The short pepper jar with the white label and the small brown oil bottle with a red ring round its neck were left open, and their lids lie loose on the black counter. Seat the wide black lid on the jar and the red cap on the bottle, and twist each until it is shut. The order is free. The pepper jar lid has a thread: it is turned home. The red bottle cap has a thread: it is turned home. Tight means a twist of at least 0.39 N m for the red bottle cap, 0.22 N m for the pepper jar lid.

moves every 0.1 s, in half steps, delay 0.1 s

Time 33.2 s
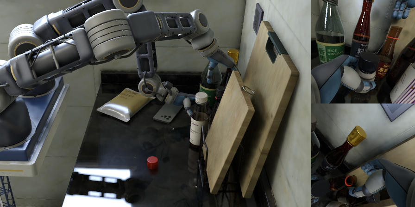C532 R555653522499600499600501496059t512504604i518575605m504575605r490575602e474590463 L543694532549549428417502444044t512489604i517433605m503431605r490432602e478596561

R498502498t500503500i500497500m500498500r500498500 Lt502466491i500520496m500510498
R500508498t500505500i500495500m500495500r500495500 Lt501484498i500509499m500504499r500503500
R500516498502500498500t500505500i500495500 Lt500501500i500499500m500499500r500499500
R498522498t500505500i500495500m500495500r500495500 Lt500502500i500497500m500497500r500497500
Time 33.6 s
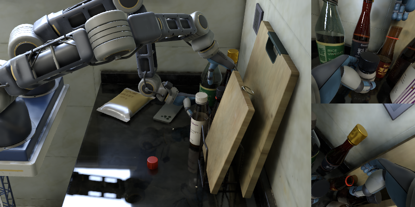C532 R555655522500600500600500497051t512507604i518571605m504571605r490571602e475591463 L543694532549549428417502444046t513490604i517432606m503430605r490431602e478596561

R498526498t500501500i500499500m499500500r500496500 Lt500504500i500496500m500496500r500495500
R498528500t501510500i500495500m500497500 Lt500513499i500488500m500487500r500489500
R496526501t500503500i500498500m500497500 Lt500516499i500484499m500486500r500488500
R498522498t501513498i500492499m500495499 Lt500511500i500490500m500492500
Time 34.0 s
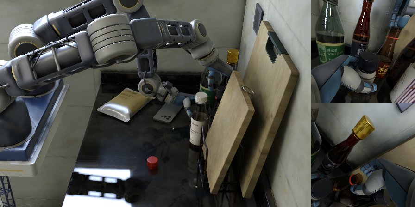C532 R555661522500600500600500496041t513514604i518566605m503568605r490568602e476593462 L543694532549549428417502444069t512501604i517421606m503419605r490421602e478596561

R498516498t500498500i500501500m500498500 Lt500503501
R498510500i500501500 Lt500499501i500501500
R498504500 Lt500498500
hold
